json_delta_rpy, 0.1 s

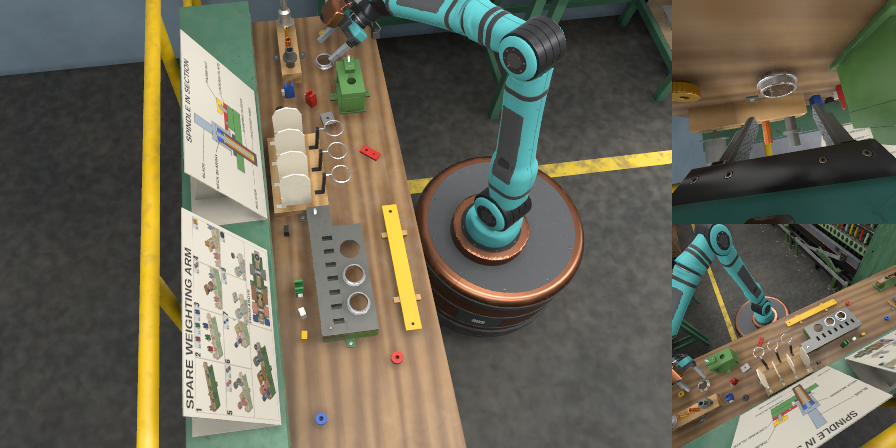R 310 -647 885, 80 -11 -59, 14 99 0, 76. Camera 975 458 2227, -24 -38 -89, -85 53 0

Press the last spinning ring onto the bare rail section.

{"arm": {"position": {"x": 0.9, "y": 0.2, "z": -1.6}}}
